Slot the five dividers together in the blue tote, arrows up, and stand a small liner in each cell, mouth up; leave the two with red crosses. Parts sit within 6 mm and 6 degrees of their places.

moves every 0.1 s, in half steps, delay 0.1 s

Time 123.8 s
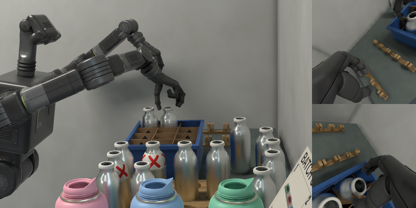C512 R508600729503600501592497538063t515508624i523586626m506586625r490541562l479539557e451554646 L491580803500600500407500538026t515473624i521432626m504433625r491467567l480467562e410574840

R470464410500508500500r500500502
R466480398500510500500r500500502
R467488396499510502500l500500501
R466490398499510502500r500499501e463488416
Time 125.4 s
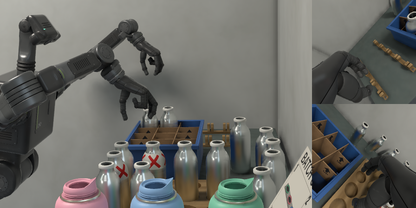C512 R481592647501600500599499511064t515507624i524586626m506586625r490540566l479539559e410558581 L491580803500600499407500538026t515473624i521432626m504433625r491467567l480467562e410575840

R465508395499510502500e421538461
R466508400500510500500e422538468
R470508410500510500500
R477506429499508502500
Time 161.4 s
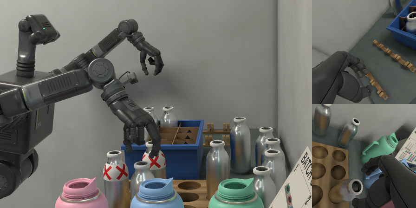C512 R488595567500600500580500440063t515507624i524586626m506586625r490540566l479540559e392565572 L491580803500600500407500538026t515473624i521432626m504433625r491467567l480467562e410574840

R499498502498500499500
hold
R497500501t500504500i500498500m500497500
R497520503t500506500i500496500m500495500
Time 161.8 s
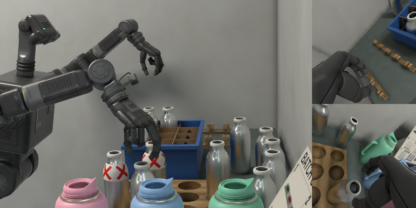C512 R488596565500600500580500440063t515507624i524586626m506586625r490540566l479540559e392566572 L491580803500600500407500538026t515473624i521432626m504433625r491467567l480467562e410574840

R498542505t500506500i500495500
R498550504t500505500i500495500m500495500
R497546501t500504500i500495500m500495500
R498526499t500504500i500495500m500495500
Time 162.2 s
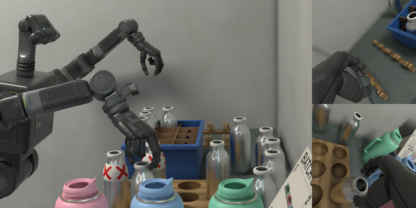C512 R488604566500600500580500440051t515514624i524580626m506580625r490540566l479540559e391568571 L491580803500600500407500538026t515473624i521432626m504433625r491467567l480467562e410574840

Rt500504500i500495500m500495500
Rt500504500i500495500m500495500
Rt500504500i500494500m500495500
Rt500504500i500494500m500495500
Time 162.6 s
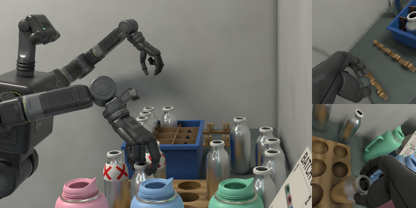C512 R488607566500600500580500439042t515518624i524575626m506574625r490540566l479540559e390569571 L491580803500600500407500538026t515473624i521432626m504433625r491467567l480467562e410574840

Ri500494500m500495500
Rt500504500i500494500m500495500
R497498501t500499500i500494500m500495500
Rt500501500i500498500m501500500
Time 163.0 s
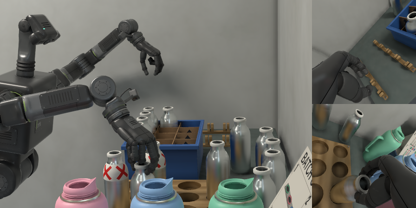C512 R488607566500600500580500440033t515520624i524568626m506568625r490540566l479540559e390569571 L491580803500600500407500538026t515473624i521432626m504433625r491467567l480467562e410574840

Rt501507499i499497499m500499499
Rt501514497i499496498m500497498r500500497l500500498
Rt501517497i499493498m499494498l501500497
Rt501514497i499492498r500500497
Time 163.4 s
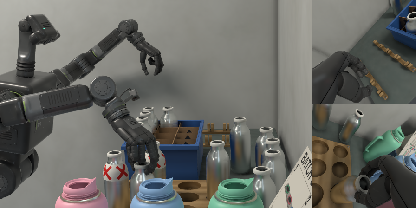C512 R488607566500600500580500440031t515522624i524568626m506568625r490540564l478540558e390569571 L491580803500600500407500538026t515473624i521432626m504433625r491467567l480467562e410574840

Ri499491498m500493498r500500497l501501498
Rr500500497l500500498
R497498501r500500497l500500498
hold
Rt502514498r500501497l500501498
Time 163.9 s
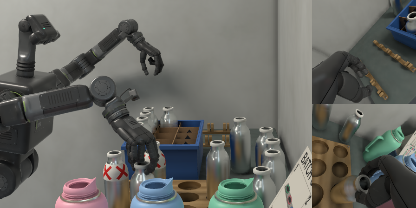C512 R488607566500600500580500440030t515522624i524567626m506568625r490540560l479540554e390570571 L491580803500600500407500538026t515473624i521432626m504433625r491467567l480467562e410574840

R499498502
hold
R498482504t501514497r499501498l500501498
R499450508
R502418521500498500500
